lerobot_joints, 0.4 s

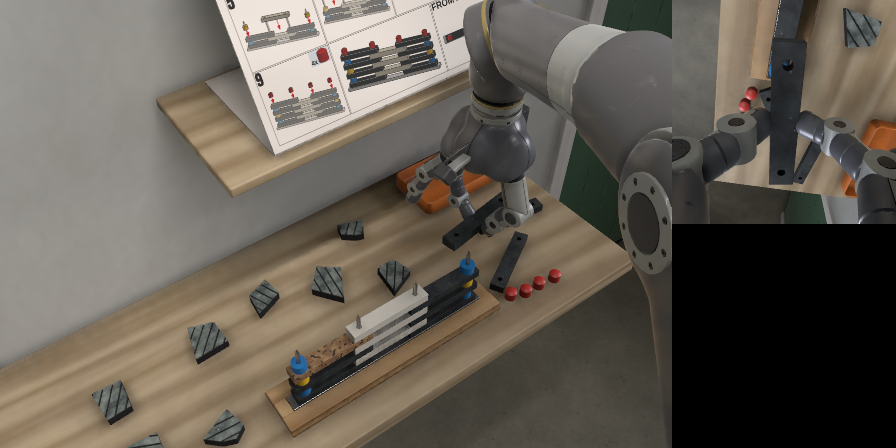R joints 0 32 -2 79 -21 80 -58, 683 -17 179, 2 1 -100, 85 53 2, 15, tips 0 -20 175, 30 95 177, 0 18 177, -30 100 174. Torso joints 630. Base. Camera 64 249 847, 69 -7 -72, -17 -98 -6
{"j1.pos": 0.4, "j2.pos": 32.1, "j3.pos": -2.1, "j4.pos": 79.3, "j5.pos": -20.9, "j6.pos": 80.1, "j7.pos": -57.9, "grip.pos": 10, "thumb_x.pos": 0.0, "thumb_y.pos": -20.0, "thumb_z.pos": 174.7, "index_x.pos": 30.3, "index_y.pos": 94.7, "index_z.pos": 176.6, "middle_x.pos": 0.0, "middle_y.pos": 18.1, "middle_z.pos": 177.2, "ring_x.pos": -30.3, "ring_y.pos": 100.4, "ring_z.pos": 174.2, "t1.pos": 630.2, "forward.pos": 0.0, "left.pos": 0.0, "turn_left.pos": 0.0}

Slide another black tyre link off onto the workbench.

{"j1.pos": 7.5, "j2.pos": 41.0, "j3.pos": -0.1, "j4.pos": 71.4, "j5.pos": -21.1, "j6.pos": 79.0, "j7.pos": -73.3, "grip.pos": 0, "thumb_x.pos": 0.0, "thumb_y.pos": 8.0, "thumb_z.pos": 160.9, "index_x.pos": 30.3, "index_y.pos": 94.5, "index_z.pos": 176.7, "middle_x.pos": 0.0, "middle_y.pos": -24.7, "middle_z.pos": 152.1, "ring_x.pos": -30.3, "ring_y.pos": 98.6, "ring_z.pos": 175.1, "t1.pos": 630.2, "forward.pos": -0.2, "left.pos": 0.0, "turn_left.pos": 0.0}
